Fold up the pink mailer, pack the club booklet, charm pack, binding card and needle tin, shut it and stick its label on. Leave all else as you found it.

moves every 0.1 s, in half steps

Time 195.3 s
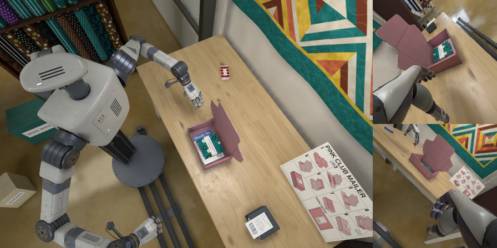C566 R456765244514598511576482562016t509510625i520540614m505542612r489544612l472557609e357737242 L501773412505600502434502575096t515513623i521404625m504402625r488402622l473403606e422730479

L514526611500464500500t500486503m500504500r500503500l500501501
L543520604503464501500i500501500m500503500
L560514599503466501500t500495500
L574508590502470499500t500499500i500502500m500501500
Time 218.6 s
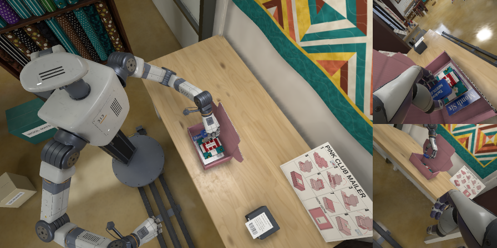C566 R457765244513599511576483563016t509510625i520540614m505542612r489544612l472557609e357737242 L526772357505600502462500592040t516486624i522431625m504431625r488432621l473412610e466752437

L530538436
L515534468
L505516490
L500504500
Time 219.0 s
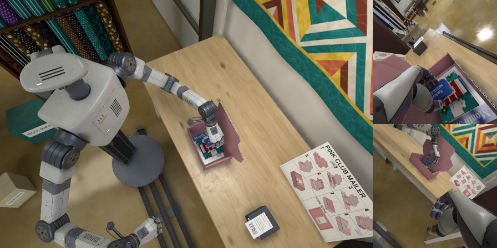C566 R457765244513598511576483562016t509510625i520540614m505542612r489544612l472557609e357737242 L530778348505600502462500592040t516486624i522431625m504431625r488432621l473412610e469753429

hold
hold
hold
L500510500
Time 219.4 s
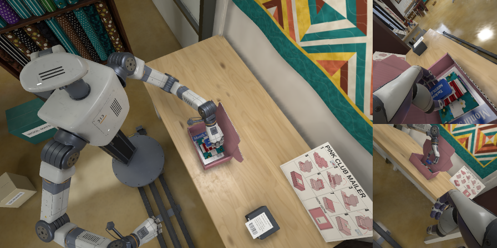C566 R457765244513598511576483562016t509510625i520540614m505542612r489544612l472557609e357737242 L530778348506600501462501592040t516486624i522431625m504431625r488432621l473412610e469753429

L500522500
L500538500
L500546500
L500546500
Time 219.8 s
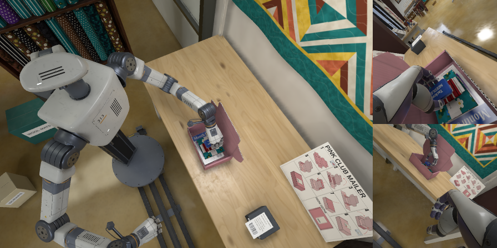C566 R457765244513598511576483562016t509510625i520540614m505542612r489544612l472557609e357737242 L530784348505600501462501592040t516486624i522431625m504431625r488432621l473412610e467754429

L500540500
L501530502
L501524502
L500514500
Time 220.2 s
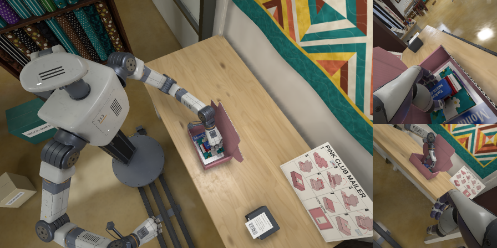C566 R457765244513598511576483562016t509510625i520540614m505542612r489544612l472557609e357737242 L530791348505600501462501592040t516486624i522431625m504431625r488432621l473412610e465755429

L500506500
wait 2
Lt500488499i499507499m500504499r500501500
Lt500501500i500501500m500501500r500501500l500499500
Lt500502500i500498500m500498500r500498500l500498499
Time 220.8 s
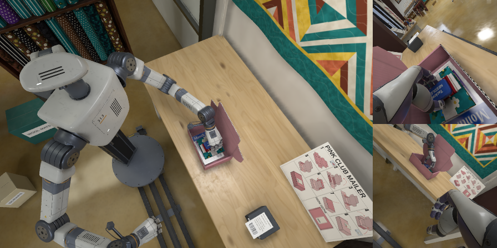C566 R456765244514598511576483562016t509510625i520540614m505542612r489544612l472557609e357737242 L530791348506600501462501592040t515487625i521431626m504431625r488432621l473412610e465756429

L500504500t500503500i500495500m500495500r500495500l500496499
Lt500508500i500484500m500488500r500486500l500491496
Lt500509499i500481499m500486500r500487501l500493497
Lt500504500i500481499r500489500l500497499
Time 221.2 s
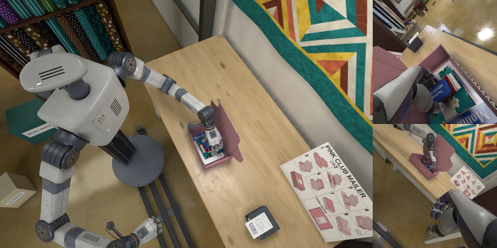C566 R456765244514598511576483562016t509510625i520540614m505542612r489544612l472557609e357737242 L530791348506600501462501592055t515493625i521422626m504423625r488423621l473406607e465756429

Lt500497500i500495500l500502501
Li500502500r500497500l500507503
Li500505501l500508503
L500490500l500506502
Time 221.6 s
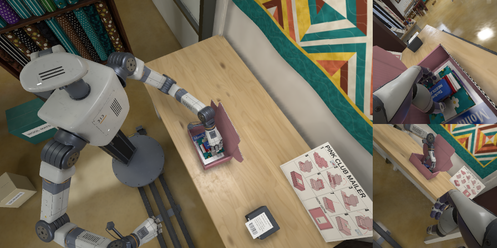C566 R457765244514598511576483562016t509510625i520540614m505542612r489544612l472557609e357737242 L530792348506600501462501592063t515492624i521414625m504416625r488415622l473409609e465756429

L500474500t500499500
L500450500e512496498
L500428500e518490497
L490416507496504501500e518488509
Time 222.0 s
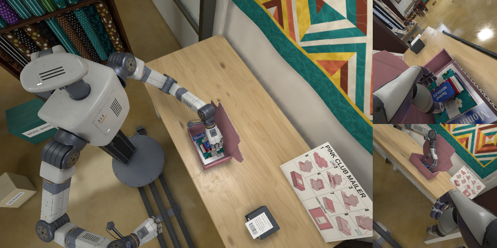C566 R457765244513598511576483562016t509510625i520540614m505542612r489544612l472557609e357737242 L530783348506600501462501592061t515492624i521415626m504416625r488415622l473412610e467755429

L469416520494512500500e508484531
L440434537488522502500e484490557
L418456553484530501500e457492578
L404476561480534502500e436492591
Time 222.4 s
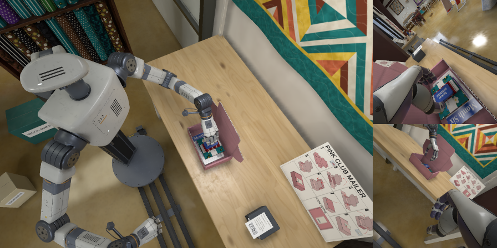C566 R457765244514598511576482562016t509510625i520540614m505542612r489544612l472557609e357737242 L523770353505600495471506595061t515491624i521415626m504416625r488415622l473412610e464753438

L400482563478536503500e429486593
L398484563478538503500e424480591
L400486563478538503500e421476583
L419488550482530502500
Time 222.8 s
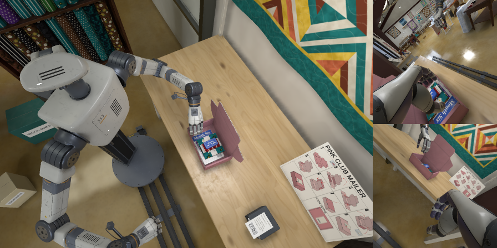C566 R457765244514598511576482562016t509510625i520540614m505542612r489544612l472557609e357737242 L501766366501598478498522598061t515491624i521415626m504416625r488415622l473412610e450749456

L456494526
hold
hold
hold
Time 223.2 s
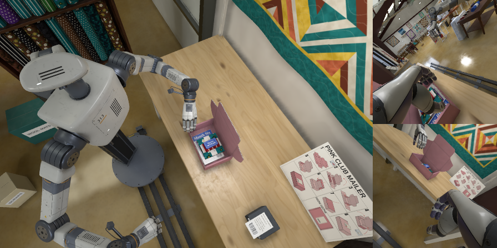C566 R456765244514598511576482562016t509510625i520540614m505542612r489544612l472557609e357737242 L495765369500597474504526596061t515491624i521415626m504416625r488415622l473412610e445748460

hold
hold
hold
L498500501
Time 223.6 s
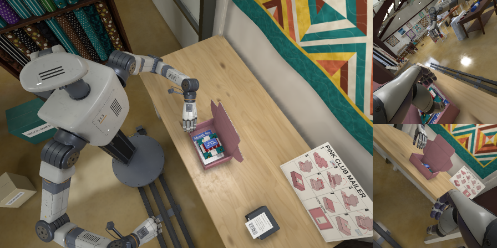C566 R456765244514598511576483562016t509510625i520540614m505542612r489544612l472557609e357737242 L495765369499597474504526596061t515491624i521415626m504416625r488415622l473412610e445748460

hold
hold
L501500502
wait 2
Lt516493501i500490499m500495501r500499500
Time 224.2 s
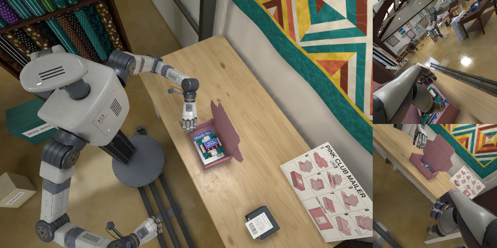C566 R457765244514598511576483562016t509510625i520540614m505542612r489544612l472557609e357737242 L495765369499597474504526596061t515491624i521415626m504416625r488415622l473412610e445747460

Lt543469494i502470493m500481501r499490500l499497499
Lt554445478i504456483m500457495r498469496l495487494
Lt537429460i505458478m500444482r496451484l491477488
Lt502432455i503472480m501453477r496458481l490472480
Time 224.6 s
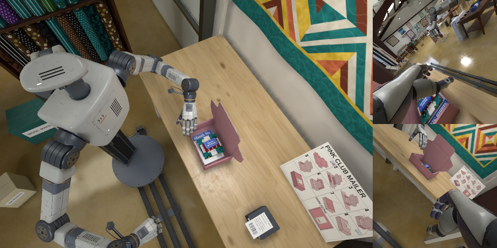C566 R457765244513598511576483562016t509510625i520540614m505542612r489544612l472557609e357737242 L495765369499597474504526596058t567454613i524379615m504384625r486394621l470405606e445747460

Lt485456469i502486488r497478486l493480485
Lt487482489i500496496m500496496r499490491
Lt493497501i501503503m500511509r500496496l498496495
Lt494507510i502512511m500556522r501524514l500506505
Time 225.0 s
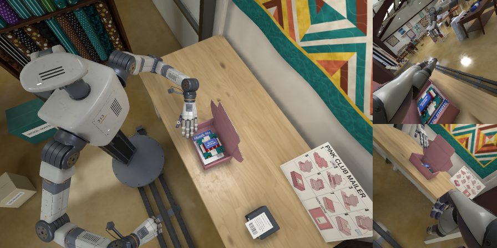C566 R457765244513598511576483562016t509510625i520540614m505542612r489544612l472557609e357737242 L495765369499597474504526596030t561399576i526359600m504351606r483360602l461380589e445747460

Lt487514515i502523517m501598496r505579513l506545516
Lt479519515i502520514m501594454r507601474l514577494
Lt479515509i501514508m500553439r505572445l515572460
Lt485507502i500509504r503526445l516535453
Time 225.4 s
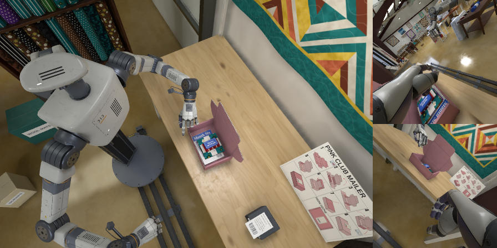C566 R457765244514598511576483562016t509510625i520540614m505542612r489544612l472557609e357737242 L495765369499597474504526596000t539417594i529383618m505460579r490461585l473458586e445747460

Lt493503499i500507504l506504471
Lt499503502i500505503m500499496l499500489
Rt501501500i500501501 Lt500503502r500500498l500500495
Rt515508502i501510506m500505504r500501501 Lt500502501
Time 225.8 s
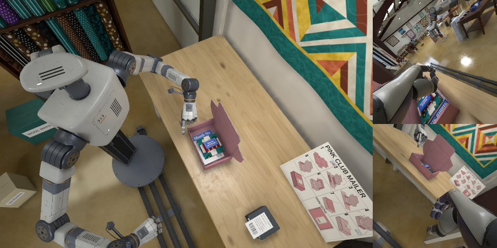C566 R457765244514598511576483562016t509510625i520540614m505542612r489544612l472557609e357737242 L495765369499597474504526596000t533421595i529390621m506459564r490462559l478463555e445747460

Rt545531495i503546512m499526515r499513507l498505501
Rt557554478i505584497m498575513r495552512l492522501
Rt541570459i505586479m499596492r494580498l488543493
Rt506565454i503554475m500580475r496581478l488552481
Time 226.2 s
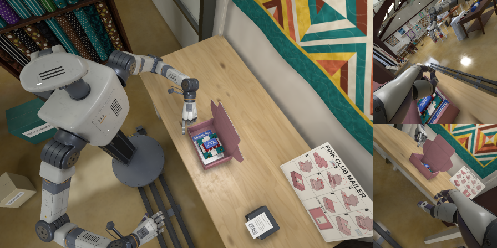C566 R457765244513598511576483562040t570560607i525619617m503611628r484593625l465579610e357737242 L495765369499597474504526596000t532422594i529390622m506459564r490462559l478463555e445747460

Rt489542468i501523481l495542478
Rt489519485i500506495m501509492r501513491l499519487
Rt493506497i501498503m500491508r501500500l502507493
Rt494495508i502488511m500449522r501473516l501494504
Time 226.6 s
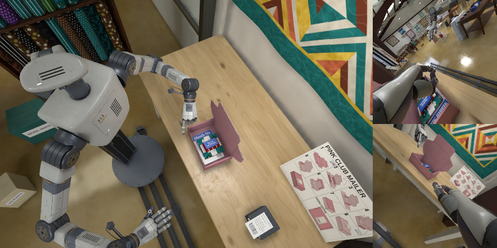C566 R457765244514598511576483562030t560601576i526641599m504649606r483638604l460618590e357737242 L495765369499597474504526596000t532422594i529390622m506459564r490462559l478463555e445747460

Rt488486515i503480516m501404500r504423508l507457515
Rt480480516i502476516m501405452r506403469l516423494
Rt480483512m500443441r506430444l516429462
Rt486492504i500489505m500486461r503475451l517465454
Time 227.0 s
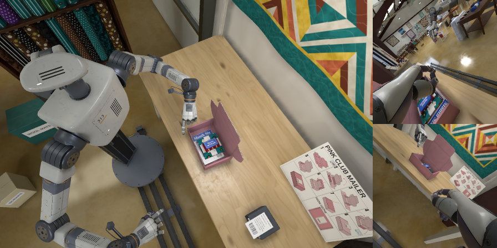C566 R457765244514598511576483562000t539583594i529615620m505540579r490538584l473542586e357737242 L495765369499597474504526596000t532422594i529390622m506459564r490462559l478463555e445747460

Rt494497499i500495502l507495472
Rt498497499m500501494r500500495l499500490
Rt500497500r500501495l500500495 B500500501
B502498506
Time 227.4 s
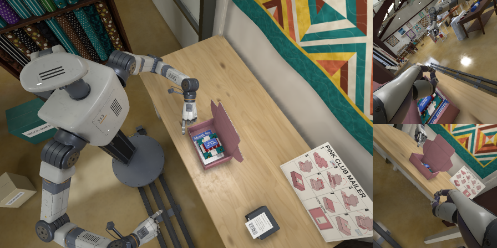C566 R457765244514598511576483562000t533580594i529610621m505540566r490537563l478537557e357737242 L495765369499597474504526596000t532422594i529390622m506459564r490462559l478463555e445747460

B507494516
Rt499500500 B512489528
B517485540
L503502495 B521481550
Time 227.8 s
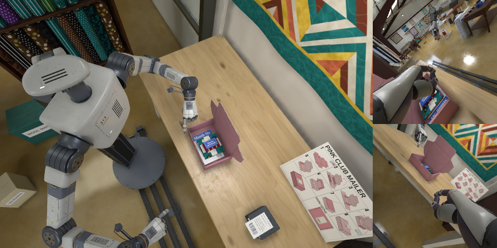C566 R467764244513598512571483568000t533578594i529610621m505540564r490538559l478537555e369737235 L497765372501597474497526596000t532422594i529390622m506459564r490462559l478463555e440747459

B524476560
B527471569
B528467575
B528464579
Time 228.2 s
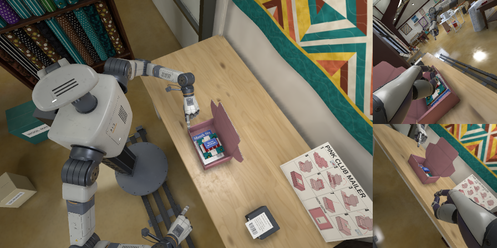C566 R490764247511598514560483578000t532578594i529610621m505540564r490538559l478537555e399737219 L499765377505596474481526595000t532422594i529390622m506459564r490462559l478463555e427748453

B527461581
B526458584
B522458582
B519458580
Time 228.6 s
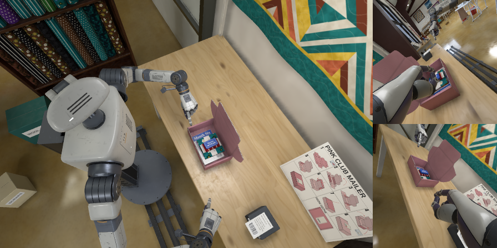C566 R523765255506599516537483591000t532578594i529610621m505540564r490538559l478537555e437737206 L497765383512597477457526587000t532422594i529390622m506459564r490462559l478463555e409748439

B516460575
B512463568
B508466561
B506472551
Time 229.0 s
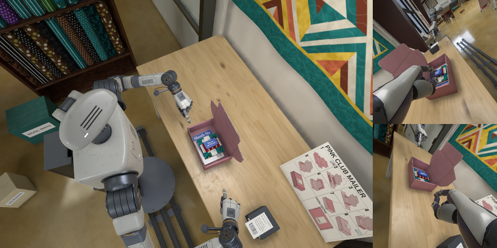C566 R541765264503599517520483596000t532578594i529610621m505540564r490538559l478537555e468737200 L492765386516597479442526577000t532422594i529390622m506459564r490462559l478463555e394748423

B504478542
B502484531
B501490518
hold
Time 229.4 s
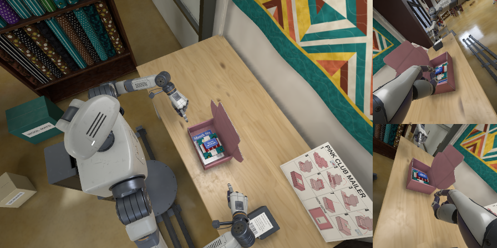C566 R549765271501598517509483598000t532578594i529610621m505540564r490538559l478537555e482737199 L487765386518597481434526570000t532422594i529390622m506459564r490462559l478463555e387748414

hold
hold
hold
hold
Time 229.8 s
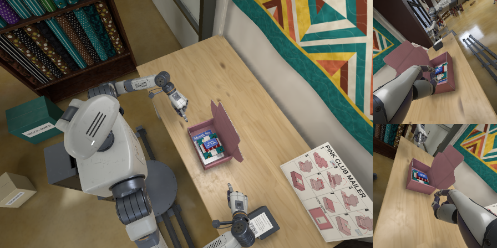C566 R549765271502598517509483598000t532578594i529610621m505540564r490538559l478537555e481737199 L487765386518597481434526570000t532422594i529390622m506459564r490462559l478463555e387748414

hold
R526516521508492500500 L528510470506492506500
R549532543517482501500 L556520443510484513500
R568544558523478501500 L578526421514480517500e600546471
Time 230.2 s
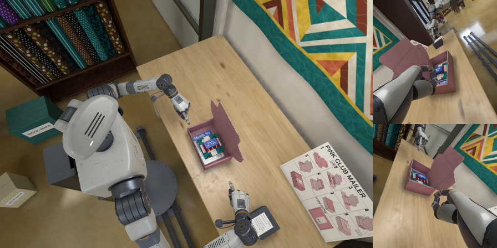C566 R553767275501597522504478597000t532578594i529610621m505540564r490538559l478537555e486740203 L491767381515598485430521568000t532422594i529390622m506459564r490462559l478463555e393750414

R573544559521478502500 L583526422514478517500e606548457
R570536558519482500500 L580524421513478515500e609544445
R568528558514484498500 L572526423513480515500e606534442
R569522560510486499500 L567536431512484513500
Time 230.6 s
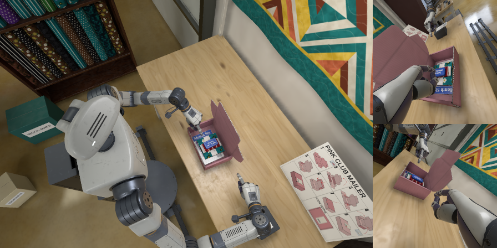C566 R567774287496594535491465593000t532578594i529610621m505540564r490538559l478537555e500744220 L507773366505600495419507559000t532422594i529390622m506459564r490462559l478463555e414758404

R567520561508486500500 L557548442509486510500
R558516564506486500500 L542562460
R539514565504486501500 L526570475503496501500
R514510567506486500500 L510562491
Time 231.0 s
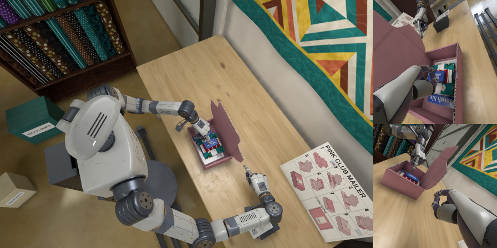C566 R578778299492592539482460590000t532578594i529610621m505540564r490538559l478537555e513741237 L516784358500600500415500553000t532422594i529390622m506459564r490462559l478463555e422762396

R493510565506484500500 L501550497
R474512552506488500500 L500540500
R465508536506492500500 L500536500
R454510508509496503500 L498530501
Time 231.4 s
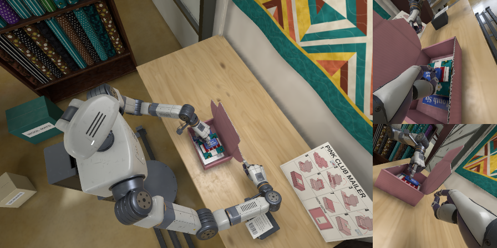C566 R575780309488590541475457587000t532578594i529610621m505540564r490538559l478537555e514742244 L516790357501600500415502553000t532422594i529389621m506459564r490462559l478463555e420762394

R454510487514500504500 Li499501500
R449516478516506505500 Li499503501
R445516484518512505500 L500522500505500509500i499504502
R436514497516520505500 Li499505502
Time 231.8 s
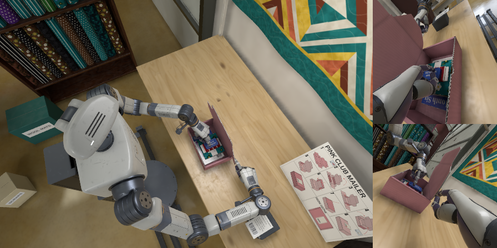C566 R564781308488585551479447582000t532578594i526610622m505540564r490538559l478537555e503750237 L516791358504600497416505553000t532422594i530386620m506459564r490462559l478463555e419762395

R433510513516526503500i503500499
R436506528515530502500 Li498507503
R445502540515532502500
R460498552513532500500i504502499
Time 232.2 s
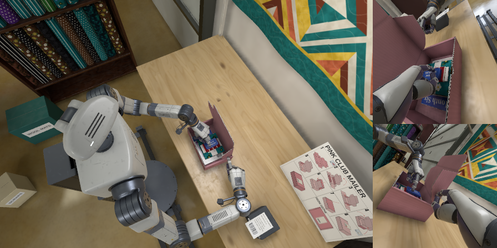C566 R553782312498579561497439579000t532578594i526607622m505540564r490538559l478537555e485759232 L516791357504600497416505553000t532422594i529386620m506459564r490462559l478463555e419763394

R476498558513532500500i505502499 Li499509503
R494498561512530498500i505502499 Li499510504
R506500559512530498500 Li499511504
R517502555512530498500
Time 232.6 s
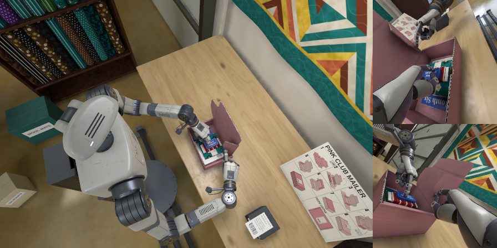C566 R550781321509575566510434574000t532578594i530606622m505540564r490538559l478537555e473764237 L516791357504600497415505553000t532422594i529386620m506459564r490462559l478463555e419763394

R524504549512528498500 Li499512504
R520504531506520498500i500503499
R509504514i500503500 Li499513504
R485500505500502500500 Li498514504
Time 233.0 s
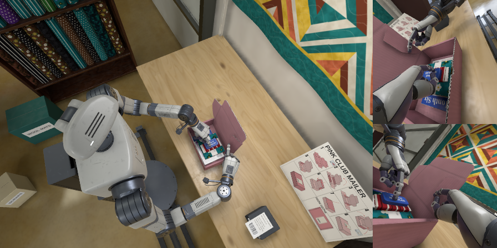C566 R553781329521571568521429568000t532578594i532608621m505540564r490538559l478537555e469766243 L516791357504600497415505553000t532422594i529387620m506459564r490462559l478463555e419763394

R465498502i499503500
R451496503498500501500i499504499
R447494498492500502500i498503499 Li499513505
R441488487483498505500i497504499
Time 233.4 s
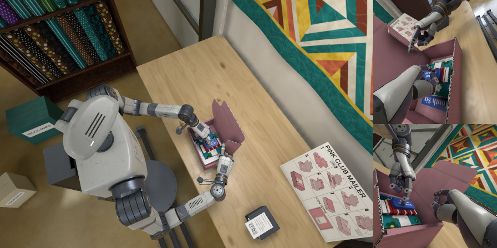C566 R546781329521571567521430568000t532578594i532612621m505540564r490538559l478537555e462767240 L517791357504600497415505553000t532422594i529388620m506459564r490462559l478463555e419763394

R437482473473496508500i497500500 Li499514505
R437478467468496510500i498498501 Li498516505
R442478468468496510500i500498500
R464486480479496507500i500498500 Li498516505
